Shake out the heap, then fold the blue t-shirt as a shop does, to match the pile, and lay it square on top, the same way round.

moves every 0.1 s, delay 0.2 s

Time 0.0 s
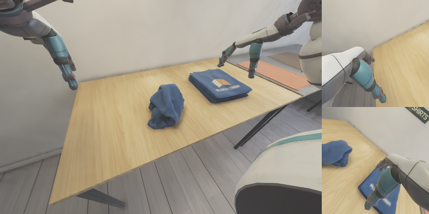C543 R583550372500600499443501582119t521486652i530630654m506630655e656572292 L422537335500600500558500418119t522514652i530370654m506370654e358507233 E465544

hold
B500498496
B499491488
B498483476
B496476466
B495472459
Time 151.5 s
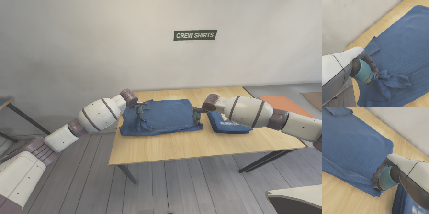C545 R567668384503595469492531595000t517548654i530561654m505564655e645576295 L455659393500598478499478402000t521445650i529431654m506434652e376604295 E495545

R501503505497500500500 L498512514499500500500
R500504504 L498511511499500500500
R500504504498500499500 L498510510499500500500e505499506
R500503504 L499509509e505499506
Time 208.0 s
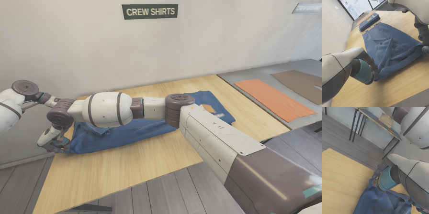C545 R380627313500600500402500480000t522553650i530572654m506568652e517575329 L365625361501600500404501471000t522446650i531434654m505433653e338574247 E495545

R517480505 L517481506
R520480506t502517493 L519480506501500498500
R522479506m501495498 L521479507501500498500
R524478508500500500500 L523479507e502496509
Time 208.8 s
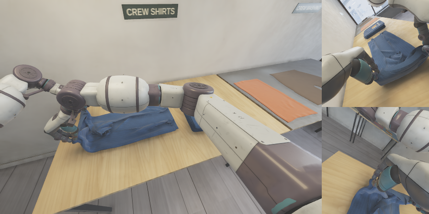C545 R399608318500600500402500480000t522553651i530571655m506567653e535566336 L384607367506600502404506471000t522446650i531434654m505433653e340572254 E495545

R528478508 L527478508
R527478509500500500500 L527478508500499499500
R526478509500500501500 L526478508500499500500
R526479508499499501500 L525479508499499501500
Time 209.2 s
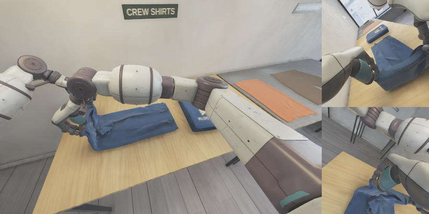C545 R409599322499600500402499480000t522553651i530571655m506567653e546561338 L395598370507600502405508471000t522446650i531434654m505433653e342572260 E495545

R526480508499499501500e527491502 L526480508499499502500
R524482507499500502500 L525482508e507493518
R523482507 L523483507500500502500
R522484507499500501500 L521483506
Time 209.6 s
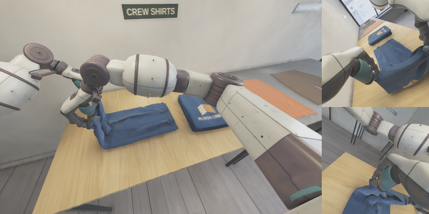C545 R421589325496600500402496479000t522553651i530571655m506567653e558558339 L407589374505600501405505469000t522446650i531434654m505433653e346571268 E495545

R520485506 L521486505500499501500
R518487505500500501500 L519487506499499501500
R517488505500500501500 L516487506
R516490505 L516489505500500501500
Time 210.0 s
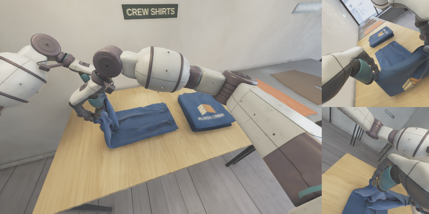C545 R429583328494600499402494479000t522553651i530571655m506567653e567556338 L415583376503600500405503469000t522446650i531434654m505433653e349569275 E495545

R514491505499500501500 L514490504
R513491504 L513491504500499501500
R512492504 L512492504500499501500
R511492503500500500500e511494499 L511493503500500501500
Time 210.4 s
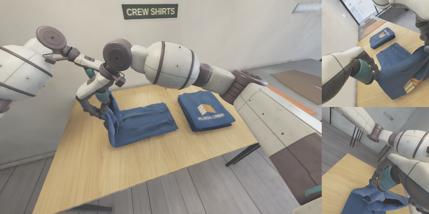C545 R436579330492600499402492480000t522553651i530572655m506567653e574556337 L422578379501600500405501468000t522445650i531434654m505433653e353568280 E495545

R510493503500500501500e511494499 L510494503
R508495502e507496499 L508494503
R504497501e503499499
hold
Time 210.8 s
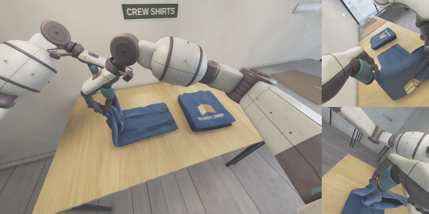C545 R440576331491600499403491479000t522553651i530572655m506567653e578553336 L426575380500600500405500468000t522445650i531434654m505433653e355566284 E495545

hold
R499501500
hold
hold
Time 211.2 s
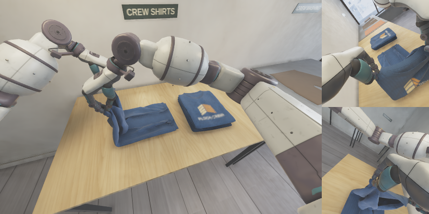C545 R440576331492600499402491480000t522553651i530572655m506567653e579554336 L425576380500600500405500468000t522445650i531434654m505433653e355566284 E495545

hold
hold
hold
hold
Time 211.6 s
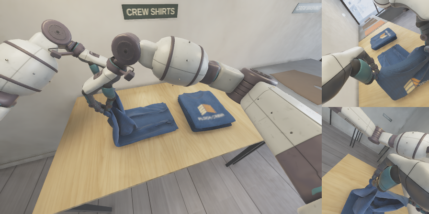C545 R440576331492600498402491480000t522553651i530572655m506567653e578554336 L425575380500600500405500468000t522445650i531434654m505433653e355566284 E495545

hold
hold
hold
hold
